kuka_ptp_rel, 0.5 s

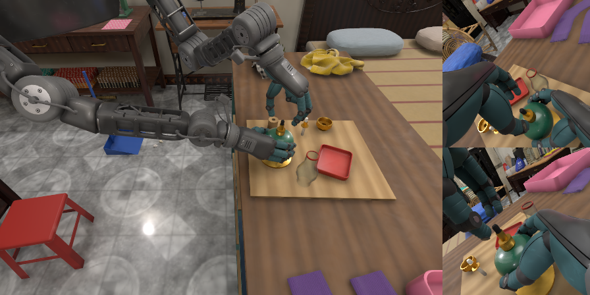R joints 42 -13 -59 43 20 -11 82, 611 272 82, 5 89 -46, 100 -5 1, 73, tips 15 2 124, 21 90 126, 4 90 125, -12 84 122. L joints 26 13 -10 100 1 -90 26, 614 270 166, 0 0 -100, -95 -30 0, 47, tips 15 -16 124, 24 -78 125, 6 -77 125, -10 -41 66. Torso joints 373. Base. Camera 870 -175 541, -53 47 -70, 68 73 -2

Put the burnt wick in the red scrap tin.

R: PTP_REL {A1 0.03, A2 -0.02, A3 -0.02, A4 -0.05, A5 0.03, A6 0.03, A7 0.00}
R: GRIP(58.4)
L: PTP_REL {A1 -1.53, A2 0.18, A3 0.14, A4 -0.78, A5 -0.12, A6 2.28, A7 0.16}
L: GRIP(30.9)
L: SET_thumb({thumb_x 0.2, thumb_y -5.8, thumb_z 0.0})
L: SET_index({index_x 0.0, index_y 7.8, index_z 0.0})
L: SET_middle({middle_x 0.0, middle_y 7.8, middle_z 0.0})
